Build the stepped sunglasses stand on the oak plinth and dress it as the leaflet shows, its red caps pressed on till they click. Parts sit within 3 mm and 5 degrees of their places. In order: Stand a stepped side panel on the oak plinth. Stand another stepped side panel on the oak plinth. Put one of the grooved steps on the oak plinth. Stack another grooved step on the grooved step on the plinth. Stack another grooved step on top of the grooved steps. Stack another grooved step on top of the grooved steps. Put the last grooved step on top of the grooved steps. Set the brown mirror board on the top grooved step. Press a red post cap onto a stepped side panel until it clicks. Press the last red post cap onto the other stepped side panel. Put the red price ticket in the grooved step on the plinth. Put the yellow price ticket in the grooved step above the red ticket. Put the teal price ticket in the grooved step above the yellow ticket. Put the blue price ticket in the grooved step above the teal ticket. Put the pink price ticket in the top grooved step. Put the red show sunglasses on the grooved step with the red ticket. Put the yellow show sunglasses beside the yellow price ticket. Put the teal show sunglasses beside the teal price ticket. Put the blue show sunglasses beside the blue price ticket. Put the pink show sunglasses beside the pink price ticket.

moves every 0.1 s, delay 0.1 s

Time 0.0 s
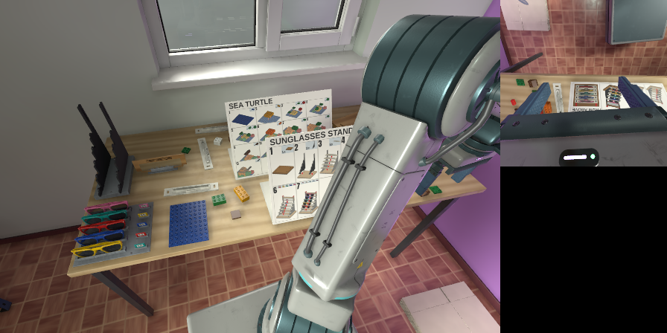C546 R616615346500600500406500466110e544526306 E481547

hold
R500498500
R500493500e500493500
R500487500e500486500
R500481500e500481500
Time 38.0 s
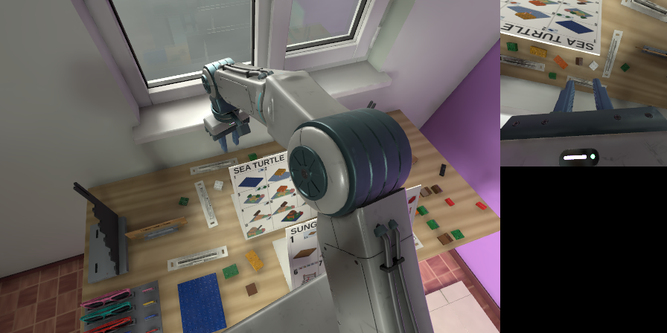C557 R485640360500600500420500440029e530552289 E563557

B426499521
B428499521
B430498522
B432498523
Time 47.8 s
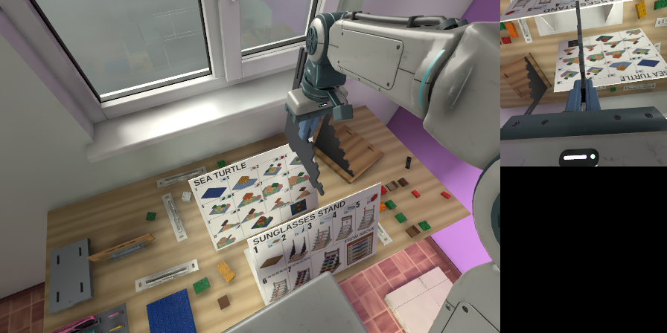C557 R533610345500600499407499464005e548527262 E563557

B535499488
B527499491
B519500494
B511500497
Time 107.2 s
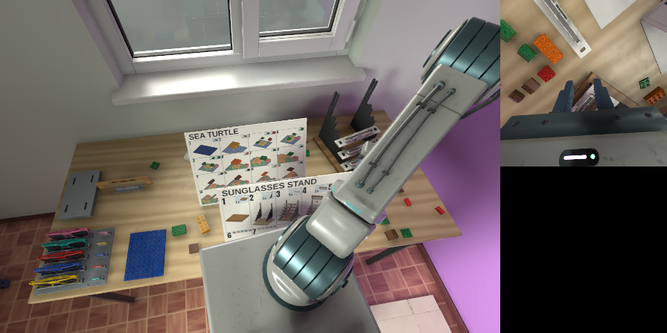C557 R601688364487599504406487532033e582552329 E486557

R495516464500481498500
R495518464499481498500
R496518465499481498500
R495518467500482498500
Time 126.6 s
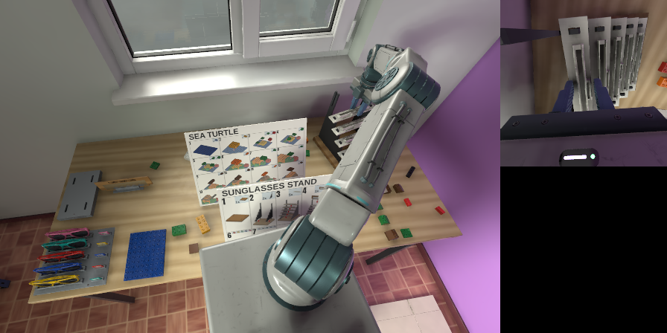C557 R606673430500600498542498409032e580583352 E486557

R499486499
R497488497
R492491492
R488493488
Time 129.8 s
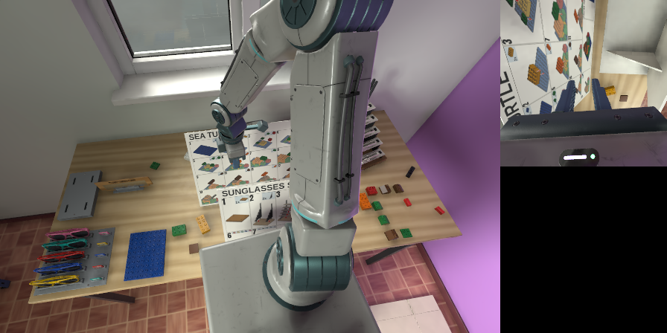C557 R482662358500600499529499404026e518531328 E486557

R445506501500502501497
R446505502501502500500
R446504503501502500500
R445504503500502501500
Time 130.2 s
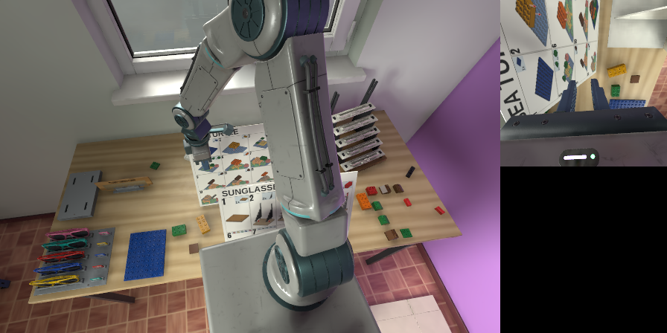C557 R458664359501600500526499403023e504538332 E486557

R445504504500502501500
R446504504500502500500
R446504504501502500500
R446505505501502501500
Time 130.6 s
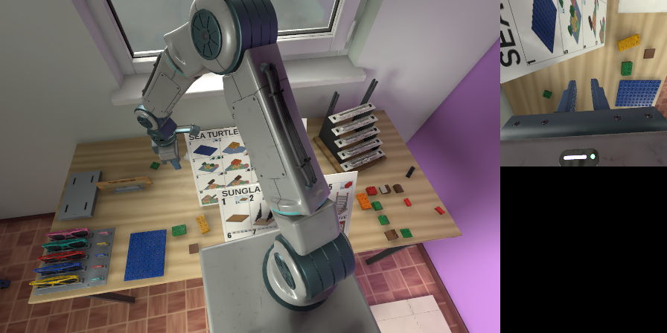C557 R434666360500600499522499403023e490547335 E486557

R446507506500502501500
R446508505500502500500
R446510505501502500500
R446512505501502501500
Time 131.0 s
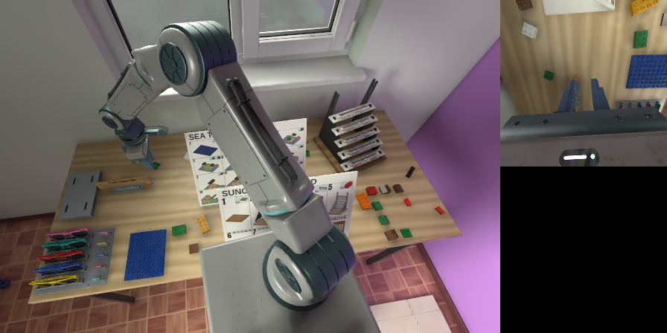C557 R411669362501600499519499402023e475560336 E486557

R449517506501502501500
R452523506
R458532505500501500500
R466538504
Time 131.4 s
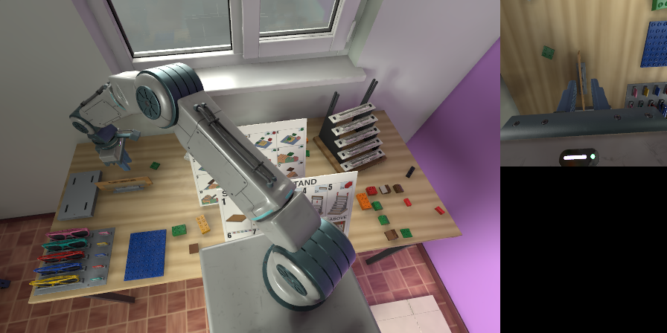C557 R389678364500600500517500401023e460581335 E486557

R480539503
R492534502
R498520501
hold
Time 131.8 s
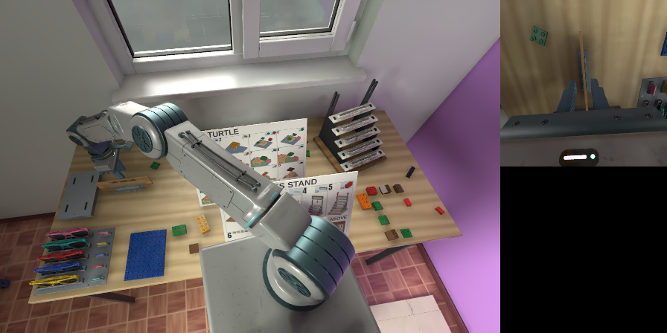C557 R382693365501600499516499401023e454596334 E486557

hold
hold
hold
hold
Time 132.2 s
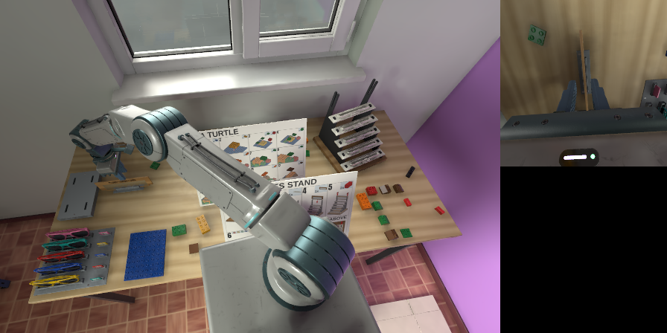C557 R381693365500600500516500401023e454596334 E486557

R502512500
R503524499
R502528499
R500521500
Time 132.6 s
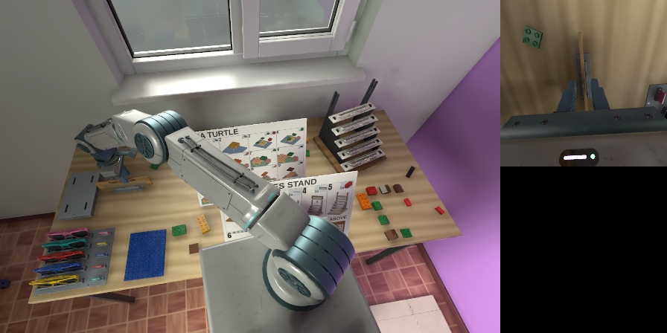C557 R382701365500600500516500401023e454601334 E486557

R500512500
R500504500
hold
R500499500500500501477
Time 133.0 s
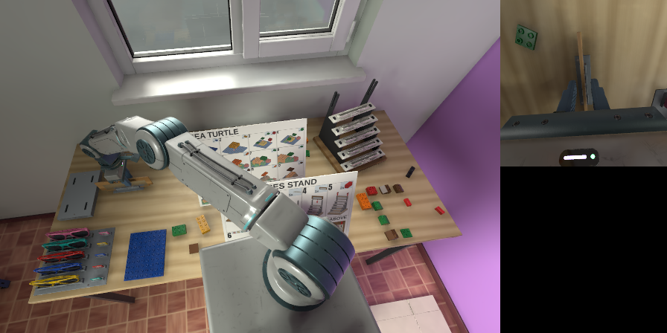C557 R382705365500600500516500401023e453604334 E486557

hold
R501500500
hold
hold
hold
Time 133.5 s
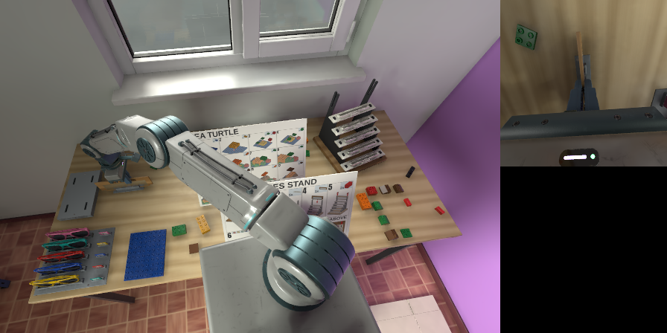C557 R382704365499600500516500401003e454603335 E486557

R500493500
R501487500
R504484498
R508486496
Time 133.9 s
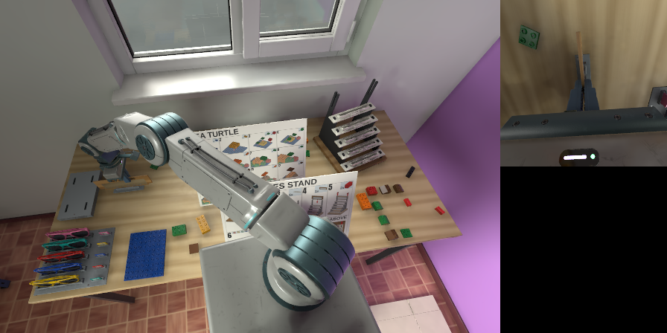C557 R383700365499600500516500401003e454599335 E486557

R512489493
R516490491e510475505
R522488487e513468504
R528485483e515461501
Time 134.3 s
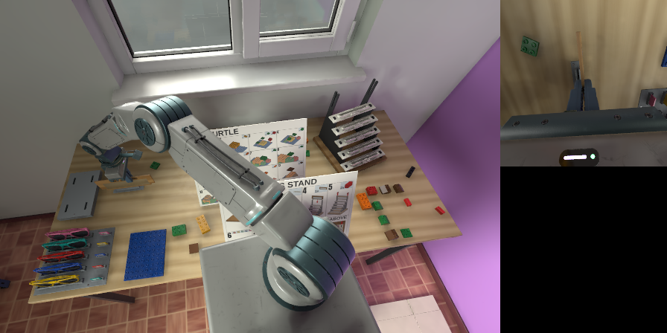C557 R390695360499600500516500401003e459587336 E486557

R535480479e518454498
R540478476e521452495
R542477475e523453493
R542477475e523456490
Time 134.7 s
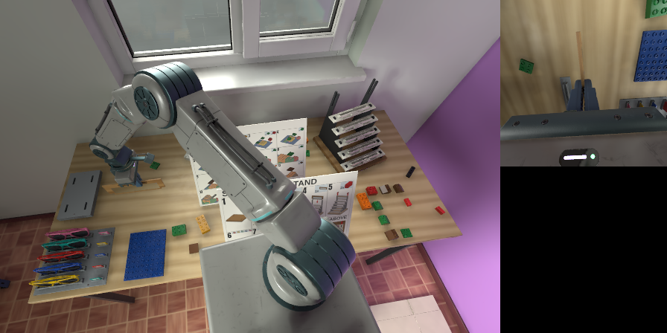C557 R406687351499600500516500401003e467566334 E486557

R535480478500500499500e519465490
R526485483
R513492490
hold
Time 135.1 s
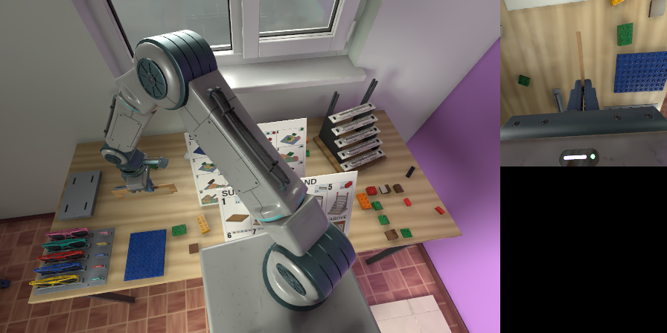C557 R417680344500600500516500401003e474555331 E486557

hold
hold
B499500501
B493500509
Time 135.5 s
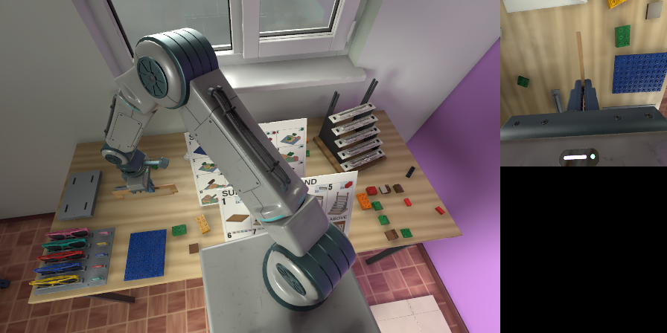C557 R417680343500600500516500401003e474555330 E486557

B481500524
B468499542
R500498496 B456498556
B449497565
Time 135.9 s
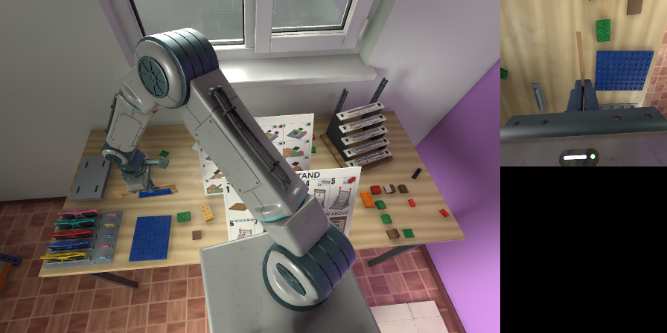C557 R417680343500600500516500401003e475555335 E486557

B445496568
R500500499 B446496568
B450497562
B457498551
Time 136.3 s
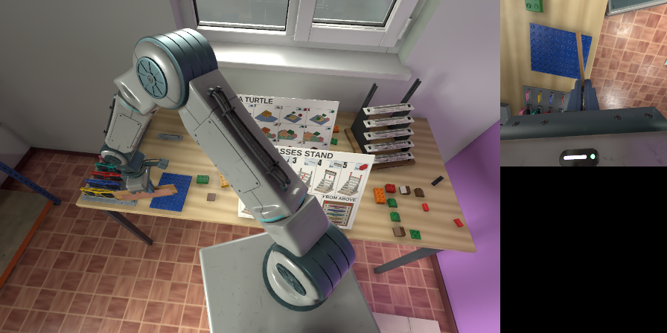C557 R417680343500600500517500401003e474555331 E486557

R501500503 B468499538
B481499522
R501500503 B495500509
B506500509
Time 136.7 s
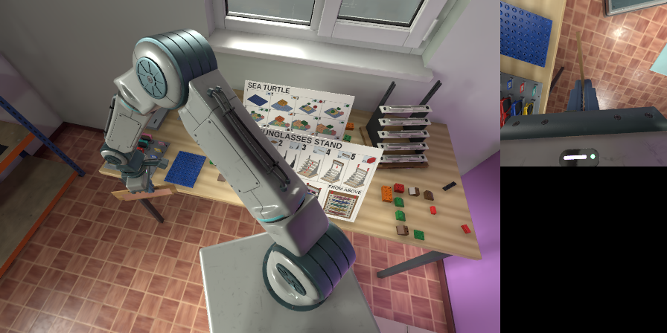C557 R417680344500600501516501401003e474555331 E486557

B515500522
B522500540
R499500499 B529501554
R499500499 B535502564
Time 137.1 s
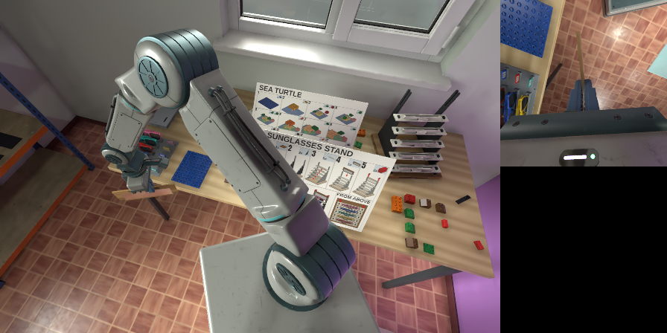C557 R417680344500600500516500401003e474555331 E486557

B540502570
B543503574
B544503577
B544503577
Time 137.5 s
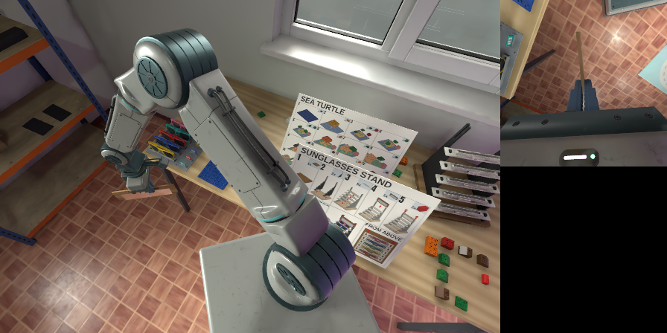C557 R417680343500600500516500401003e474555330 E486557

B542503572
B538503567
B533502558
B527502546
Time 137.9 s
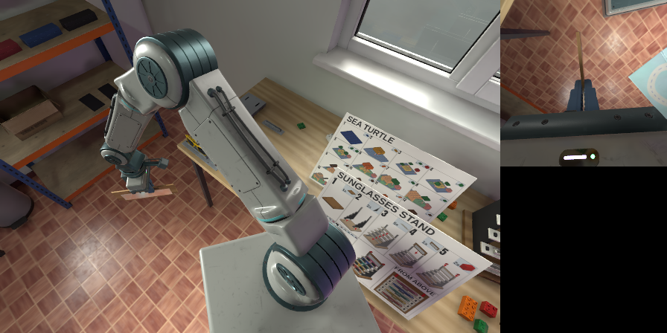C557 R417680343500600500516500401003e474555330 E486557

B520501533
B512501519
R501499500
R502499501
